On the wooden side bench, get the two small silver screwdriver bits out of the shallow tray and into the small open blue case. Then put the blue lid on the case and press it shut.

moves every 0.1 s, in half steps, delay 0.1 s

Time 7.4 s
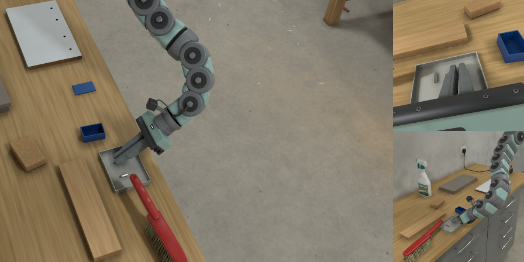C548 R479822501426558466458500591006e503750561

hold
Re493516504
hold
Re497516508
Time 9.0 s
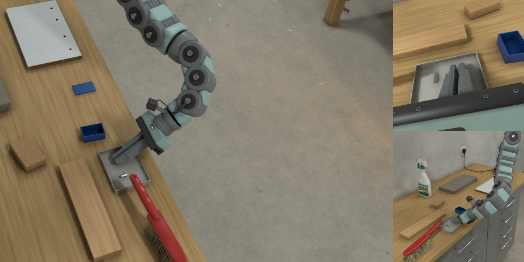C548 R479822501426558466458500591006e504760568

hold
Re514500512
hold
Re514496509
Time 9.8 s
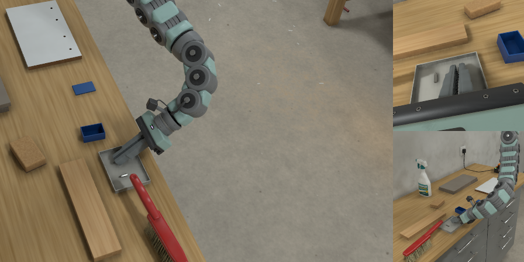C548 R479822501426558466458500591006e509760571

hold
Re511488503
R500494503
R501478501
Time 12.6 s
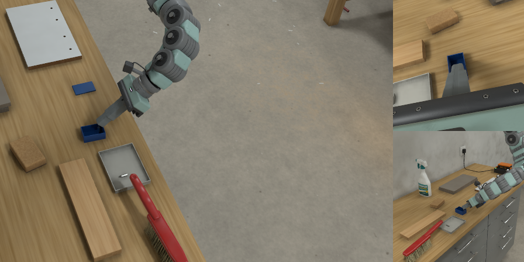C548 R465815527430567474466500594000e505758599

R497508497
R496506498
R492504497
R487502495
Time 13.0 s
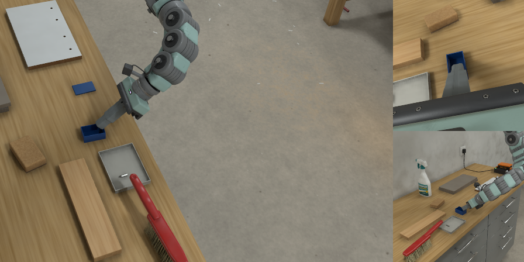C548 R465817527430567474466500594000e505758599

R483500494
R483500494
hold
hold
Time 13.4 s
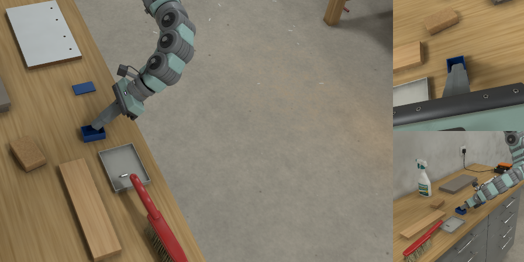C548 R462817526430567474466500594000e503759598

hold
hold
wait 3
R501498499
hold
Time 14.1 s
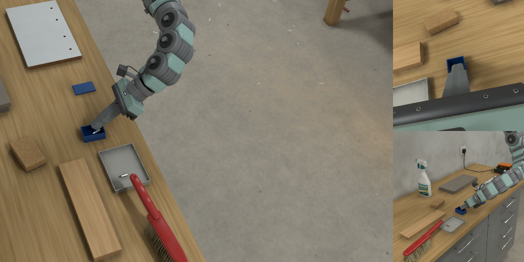C548 R461817526430567474466500594000e503759598

hold
hold
R500496500
R500488500
R504470496
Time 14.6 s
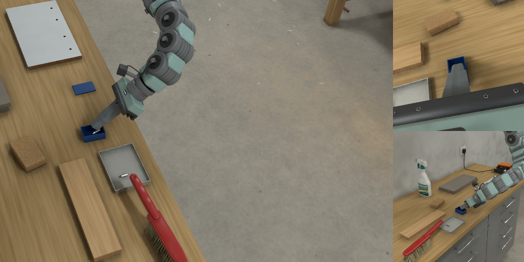C548 R462816526430567474466500594000e503759598

R512458489501498501524
R528470468500498503500
R538492450498498507500
R549506432497496508500
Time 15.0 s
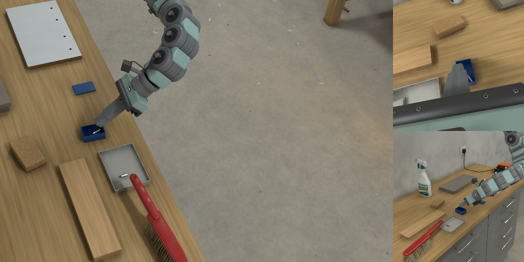C548 R465810521430566473465500594000e505757596

R556510422497494506500
R560512415497494506500
R562512417497492506500
R560512421498492504500
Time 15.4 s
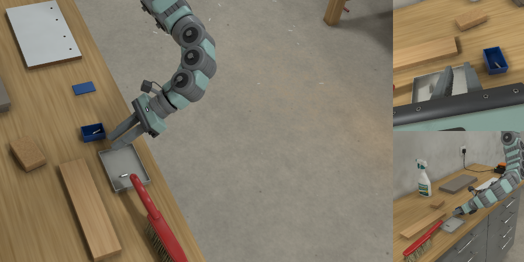C548 R477812505426560470462500592024e511756580

R554512429497494503500
R540508446499496501500
R526506467499496499500
R513506485
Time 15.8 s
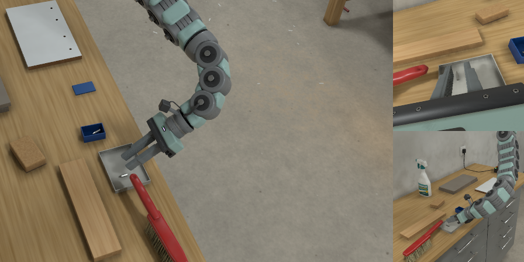C548 R487814492425557466459499591024e518751563

hold
hold
hold
hold
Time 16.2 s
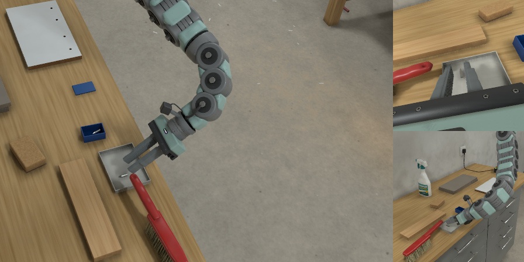C548 R488814491426558465458500591024e518750561

R496508498
R490518495
R485526495501502501500
R482530495
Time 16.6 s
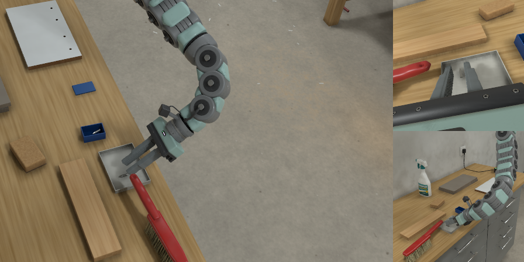C548 R486817490426557465458500591024e517751560

R486526494
R493520496
R502508496
hold
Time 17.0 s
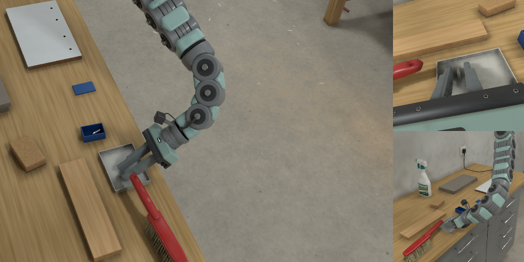C548 R484822490425557466459499591024e516751555

hold
R500500500499500499476
hold
hold
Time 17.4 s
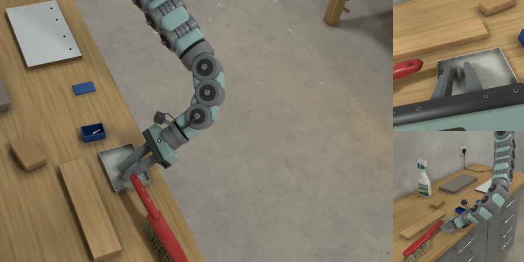C548 R484822490426558466459500591024e516751556

hold
hold
hold
hold
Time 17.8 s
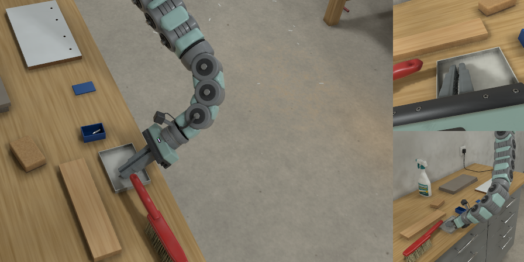C548 R484822489426558466459500591006e516751556

hold
R501484499
R501464501
R493448513
R479446531500502500500e497504558
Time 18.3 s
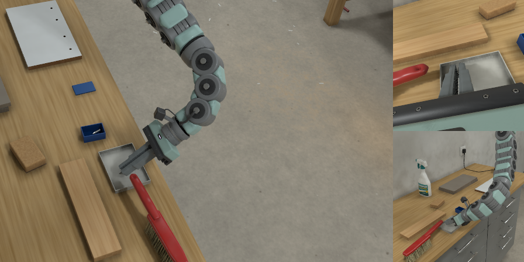C548 R484817489426559466458501591006e516751558

R456462555501504499500e488512575
R437486576504506496500e473522586
R425502590504506496500
R424506591503508497500
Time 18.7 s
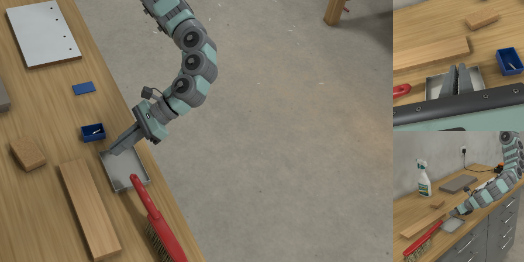C548 R475811501428562469461501592006e513754574

R425506590504508496500
R432506583503506494500
R447506564503506497500
R463504543
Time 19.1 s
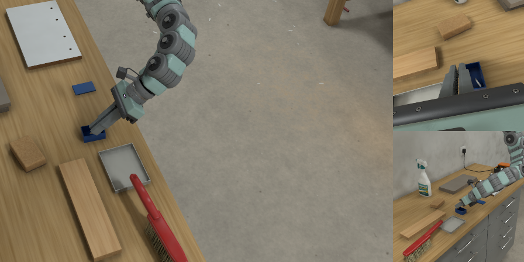C548 R460812519431567473465501593006e504757591

R482502519501502501500
hold
hold
hold
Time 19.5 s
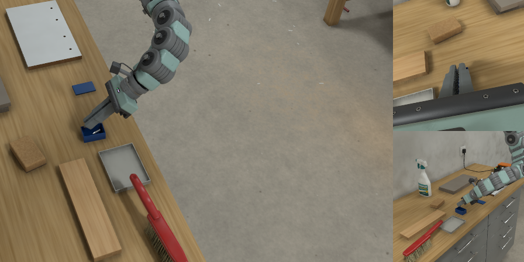C548 R457812523430567475466500594006e502758596

hold
R500510500
R500520500
R500530500
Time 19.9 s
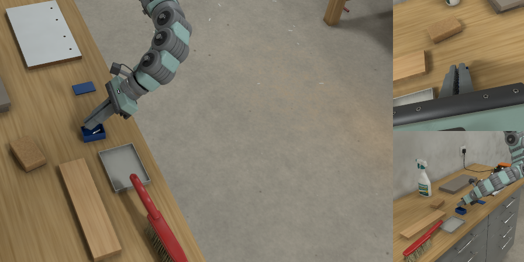C548 R457813523430567475466500594006e502758596

R501534499
R501532499
R500524500500500497510
R500514503500500497504
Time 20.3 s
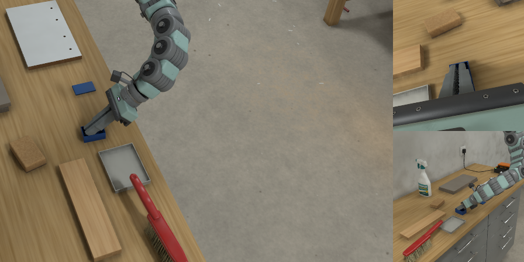C548 R457820522430566475466500594006e501761595

hold
R501502501
hold
hold
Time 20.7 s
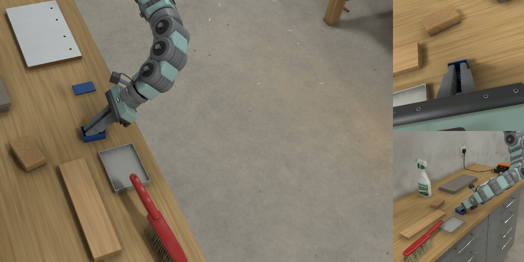C548 R457821523430567475466500594014e500761595

hold
hold
hold
hold
R500478500e510490505
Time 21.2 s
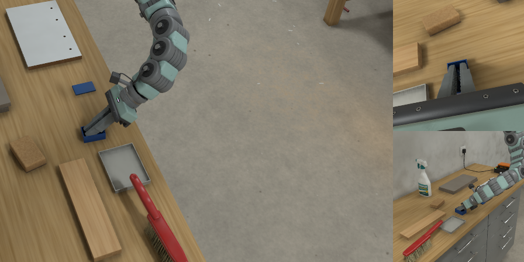C548 R457821523430567475466500594009e500761595

R500456500e514482506
R501444507
R499446520500500503540
R497468549500498503540
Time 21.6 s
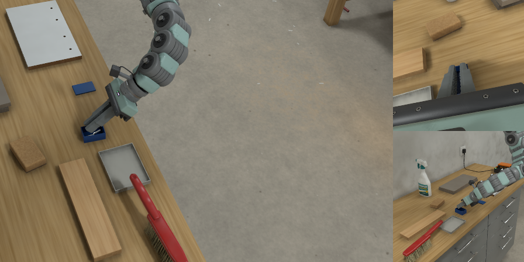C548 R457816523431568475466500594009e502758597

R492492576498496504540
R487510600500496506540
R487512606498496507540
R487512611498496507536e471486612
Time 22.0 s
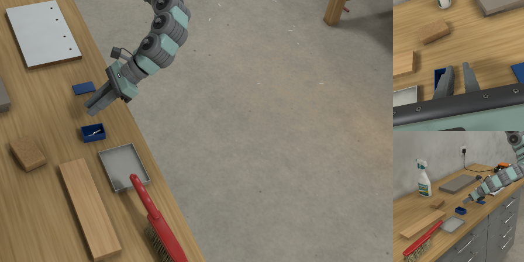C548 R456811537431566472463500593024e500756612

R487514611498496504500e471476610
R487512609498496504500
R487510597498496504500
R491508572498498504500
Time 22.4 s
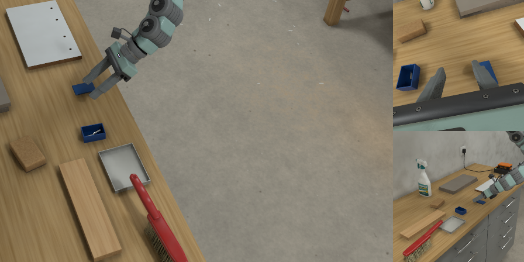C548 R454813561430564469460501592059e493752635

R493506548500500503500
R498502524
R500500508501500501500
hold
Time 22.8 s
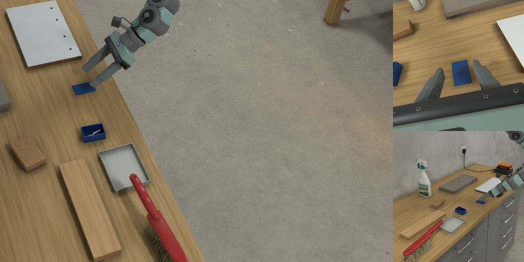C548 R452815572429563468459500591060e488748645

hold
hold
R493510496
R486520494
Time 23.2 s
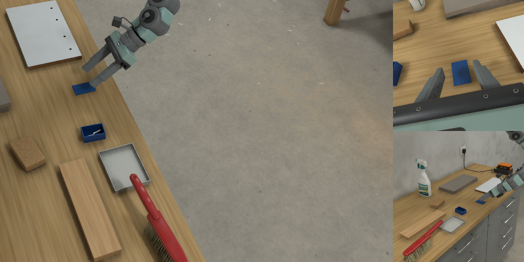C548 R452815572429562468459500591060e488749645

R479528492
R479532492
R482528492
R490520495
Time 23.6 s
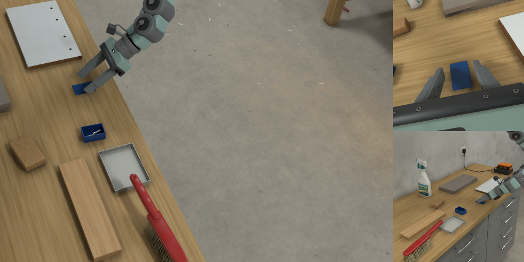C548 R448821570428562468459500591060e486753643

R497510500
hold
R500500500
R499500499500500500470
hold
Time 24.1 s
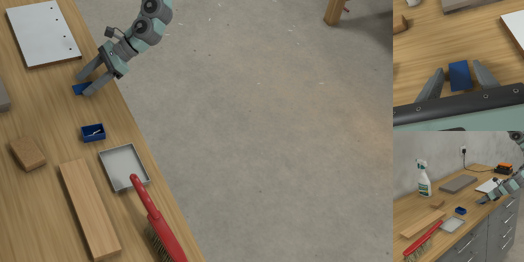C548 R447823570429562468459500591060e485755642

R500500500
hold
hold
hold
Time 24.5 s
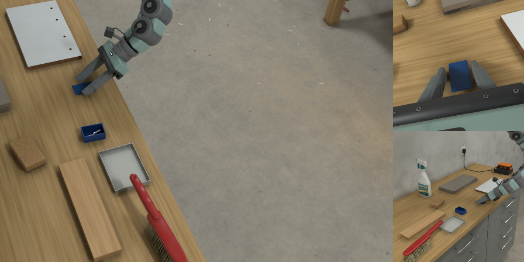C548 R447823570429562468459500591047e485755642

hold
hold
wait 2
R500486500
R501470499
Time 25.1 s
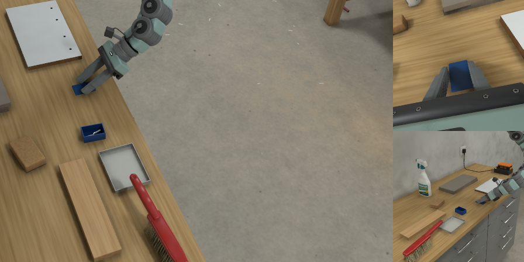C548 R447822570429562468459500591041e485755642

R503452489
R506444475500502500500e520476486
R513458449e534496460
R521482426500504503500e540522432
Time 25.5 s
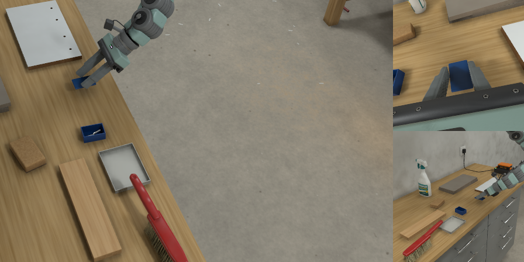C548 R448813566429563468459500591041e487750642

R524496406499504501500e541536409
R527500398499504499500
R527502398500504497500
R527504400501504499500
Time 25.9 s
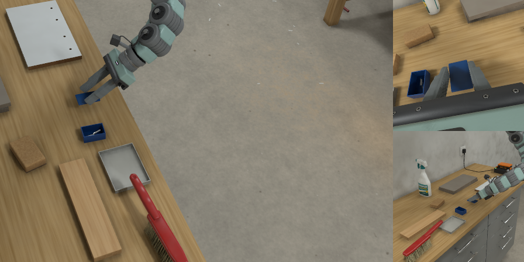C548 R452812549427562470462500593041e495756625

R524504403499504499500
R524502409499504499500
R516502433
R513502458500502497500
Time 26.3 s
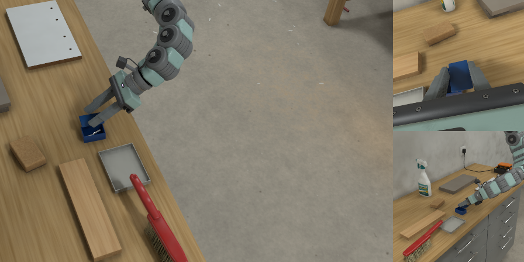C548 R458812527426561473466500594041e501760602

R506502483
hold
R500500500
hold
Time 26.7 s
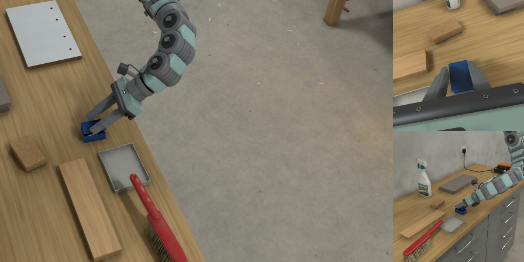C548 R459813524426562474467500594041e503759596

hold
R499508501
R499516501503500500500
R499518501
R500514500
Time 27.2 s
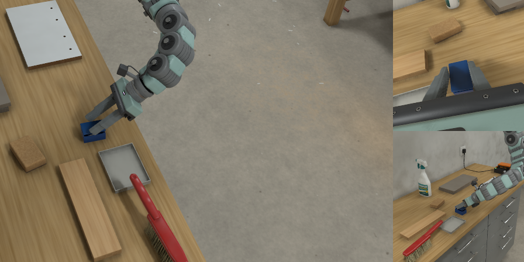C548 R459814524426562474467500594041e502760596

R501514501
R501512501
R501512501
hold
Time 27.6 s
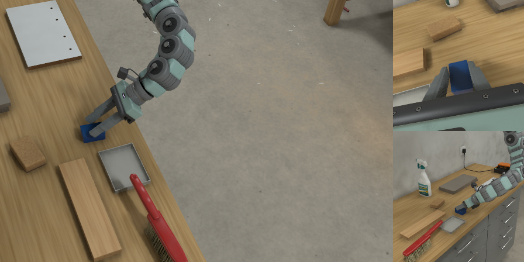C548 R459816523426562475467499594041e502761595

R501504501
R501500501
R501494501
R501490501
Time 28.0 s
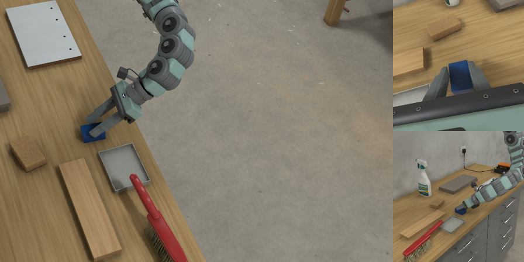C548 R459816523426562474467499594041e502760595

hold
hold
hold
R500504500
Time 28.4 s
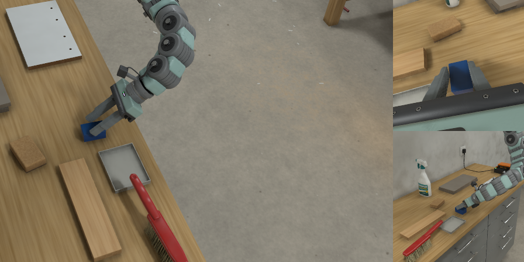C548 R459815523426563474467499594041e502760596

R500508500500500500513
hold
hold
hold
